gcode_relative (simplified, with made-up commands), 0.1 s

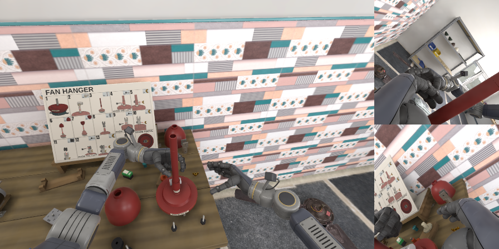R 508 -89 861, 3 98 -21, 100 -3 0, 96, tips 15 -12 123, 21 106 124, 4 106 125, -13 107 122, -28 104 102. L 489 41 922, -84 -55 -1, -55 84 5, 35, tips 15 -22 124, 23 -72 126, 7 -71 125, -10 -41 64, -21 -38 58. Base. Head 0 36. Camera 121 0 1378, 81 0 -59, 0 -100 0

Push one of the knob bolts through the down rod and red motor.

T2 G91 G1 X3.0 Y1.3 Z0.2 A0.0 B0.0 C0.0 S35.1
